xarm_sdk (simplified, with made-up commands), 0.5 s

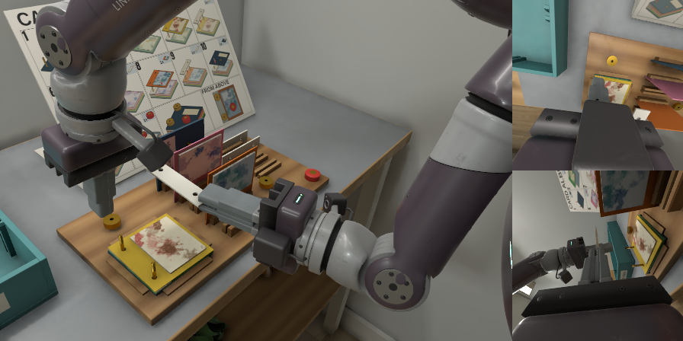R 469 139 128, 100 6 0, 0 -3 -100, 2. L 600 198 99, 15 -2 -99, -20 -98 -1, 0. Base. Camera 252 455 450, 37 -72 -59, -87 -50 7
right.set_servo_cartesian([469.1, 139.5, 127.7, -90.1, -1.9, -86.7])
right.set_gripper_position(20)
left.set_servo_cartesian([600.4, 197.5, 98.9, -179.6, -8.5, -11.4])
left.set_gripper_position(0)
base.move(0.0, 0.0, 0.0)

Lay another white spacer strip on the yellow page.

right.set_servo_cartesian([486.8, 201.6, 63.9, -92.6, 1.2, -85.7])
right.set_gripper_position(4)
left.set_servo_cartesian([600.5, 197.3, 98.9, -179.6, -8.4, -11.4])
base.move(-0.2, 0.0, 0.0)
